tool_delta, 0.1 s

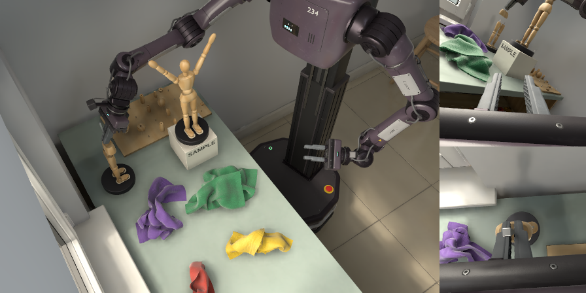R -394 1177 869, -42 86 -28, -55 0 84, 4. L 305 1366 939, -99 -12 5, 9 -43 90, 30. Base. Camera 2207, -1 82 58, 100 2 0

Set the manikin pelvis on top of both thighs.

R499512508500500500497 L500500500 B500500500
